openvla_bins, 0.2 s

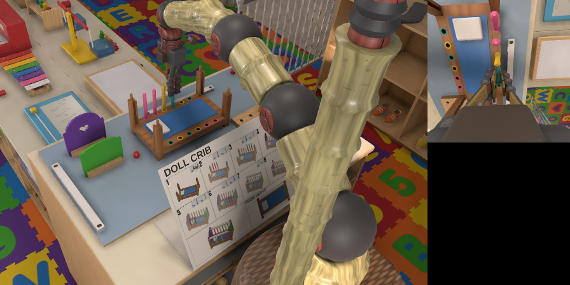R -142 -185 1473, -5 71 71, -62 -58 53, 9. Base. Camera 1037, 5 -71 -70

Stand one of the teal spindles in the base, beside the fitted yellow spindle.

128 127 127 127 128 128 40 128 128 128
